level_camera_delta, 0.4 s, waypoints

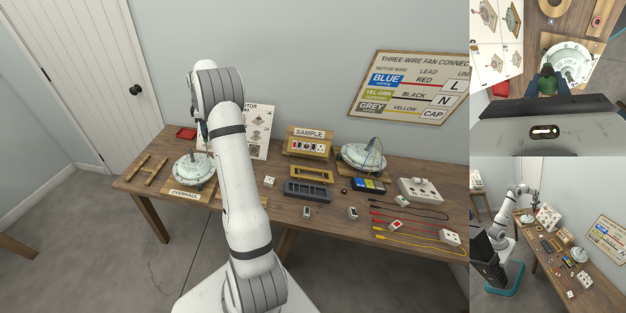R -142 485 709, 0 100 1, 2 1 -100, 31. Base. Head -35 43. Camera 706, 0 68 74, 100 0 0

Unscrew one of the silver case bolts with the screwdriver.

R499505499500389500491 B500500500
